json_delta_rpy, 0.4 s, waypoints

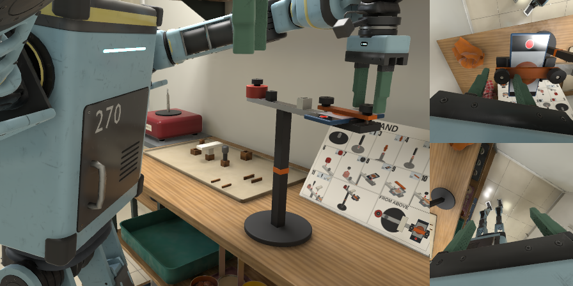R 373 -216 495, 0 0 -100, 0 -100 0, 110. L 555 70 382, -1 0 -100, -47 88 0, 49. Base. Camera 432 -654 498, -22 94 -27, 97 23 0

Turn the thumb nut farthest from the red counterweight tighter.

{"right": {"position": {"x": -0.2, "y": -0.2, "z": 0.2}, "rotation": {"roll": 0.0, "pitch": -0.1, "yaw": 0.0}}, "left": {"position": {"x": 0.2, "y": 0.3, "z": -4.1}}, "base": {"forward": 0.1, "left": 0.0, "turn_left": 0.0}}
